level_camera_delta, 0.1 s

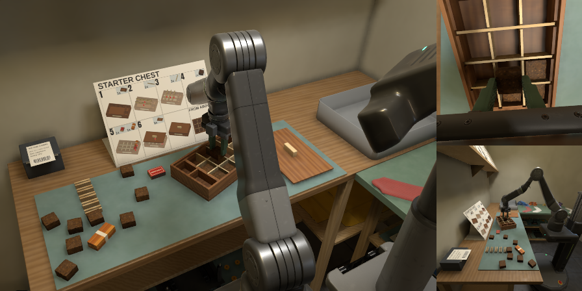R 17 802 1045, 0 100 0, 75 0 -66, 39. Base. Camera 1741, 1 60 80, 100 -2 0

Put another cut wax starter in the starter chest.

R500516500500500500490
